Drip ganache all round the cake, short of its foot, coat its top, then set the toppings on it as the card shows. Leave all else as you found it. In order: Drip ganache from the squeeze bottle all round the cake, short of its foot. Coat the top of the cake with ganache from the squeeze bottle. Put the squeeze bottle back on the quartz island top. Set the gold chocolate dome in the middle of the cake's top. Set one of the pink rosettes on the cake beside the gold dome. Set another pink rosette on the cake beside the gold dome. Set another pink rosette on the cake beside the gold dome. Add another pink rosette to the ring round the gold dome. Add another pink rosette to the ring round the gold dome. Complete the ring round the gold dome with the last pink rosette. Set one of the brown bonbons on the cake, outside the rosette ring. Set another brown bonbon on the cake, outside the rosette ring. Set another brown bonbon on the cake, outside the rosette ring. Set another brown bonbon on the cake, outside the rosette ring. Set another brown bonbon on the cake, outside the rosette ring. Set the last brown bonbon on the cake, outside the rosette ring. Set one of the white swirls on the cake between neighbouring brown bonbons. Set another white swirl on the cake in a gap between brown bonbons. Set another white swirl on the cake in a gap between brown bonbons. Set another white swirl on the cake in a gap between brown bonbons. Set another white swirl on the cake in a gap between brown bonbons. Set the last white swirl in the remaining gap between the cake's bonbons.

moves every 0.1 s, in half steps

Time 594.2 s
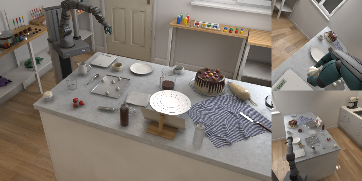C535 R441731802500600500591500458014t513520605i512556606m506537554e347683847

B476563461
B477561463
B478558465
B479555467
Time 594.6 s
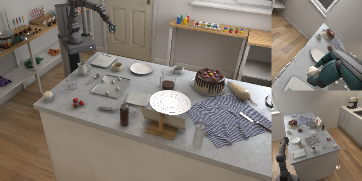C535 R449731812500600500585500448014t513520605i512556606m506537554e361683867

B480551468
B481548470
B483544473
B485539476
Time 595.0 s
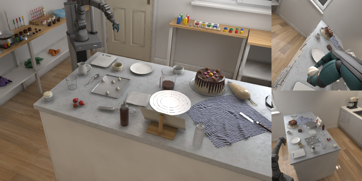C535 R457731819500600500580500441014t513520605i512556606m506537554e374683882

B486535479
B488530482
B490526484
B492521487
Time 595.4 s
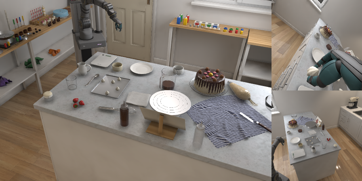C535 R462731823500600500577500436014t513520605i512556606m506537554e383683890

B493516490
B495510494
hold
hold
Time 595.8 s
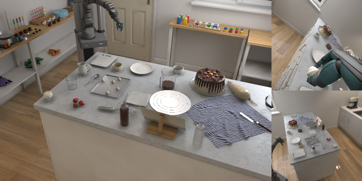C535 R464731825499600500576500435014t513520605i512556606m506537554e386683894

hold
hold
hold
hold
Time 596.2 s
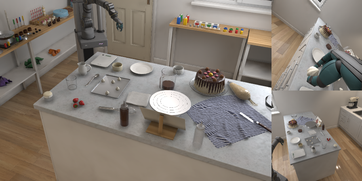C535 R464731824500600500576500435014t513520605i512556606m506537554e386683894

hold
hold
B501502499
B502506498
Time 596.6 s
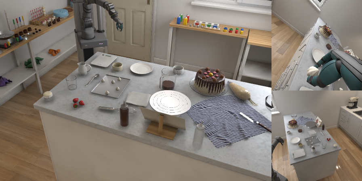C535 R464731824500600500576500435014t513520605i512556606m506537554e386683894

Rt500508498m500501500 B503511496
B505515495
B507519493
B508523492
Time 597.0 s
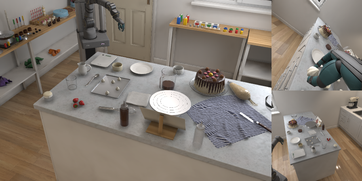C535 R469731823500600500575500433014t512520604i512556606m506538554e392683893

B509527490
B510531489
B511535487
B513539486
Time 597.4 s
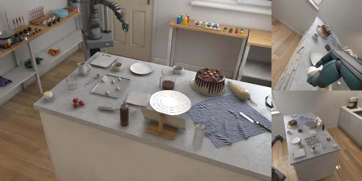C535 R479731819500600500572500431014t512520604i512556606m506538554e405683892

B515542485
B516546484
B516549482
B517552481
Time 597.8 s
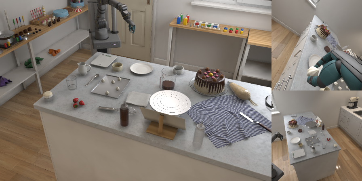C535 R494731813500600500569500428014t512520604i512556606m506538554e423683890

B519555480
B520558479
B521560478
B522562478
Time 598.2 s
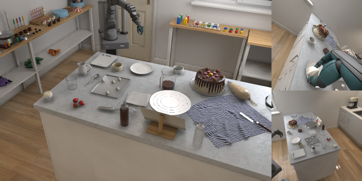C535 R513731805500600500564500424014t512520604i512556606m506538554e447683886

B522564477
B523566476
B524568475
B524570475
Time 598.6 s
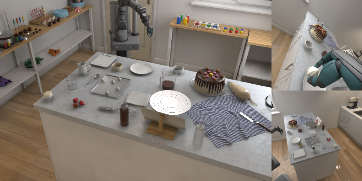C535 R534731794500600500559500419014t512520604i512556606m506538554e474683879

B525571474
B525572474
B525572474
B525572473
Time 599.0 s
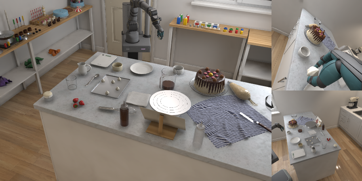C535 R556731780500600500553500415014t512520604i512556606m506538554e502683870

B526573473
B526573474
B526573474
B525572474
